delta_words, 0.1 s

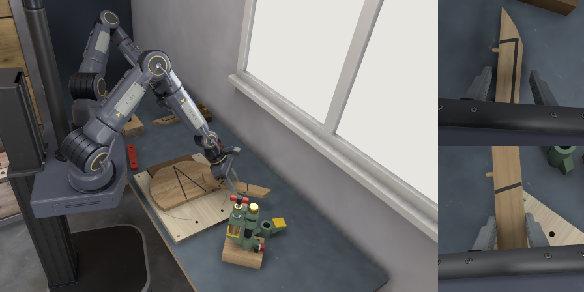R 140 927 955, 54 83 -14, -26 0 -97, 40. L -152 965 1492, 33 91 25, 60 0 -80, 56. Base. Camera 1020, 5 61 79, 100 -9 0

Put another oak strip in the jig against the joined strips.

R left 23 near 11 ccw 9 close 40 L right 0 B500500500
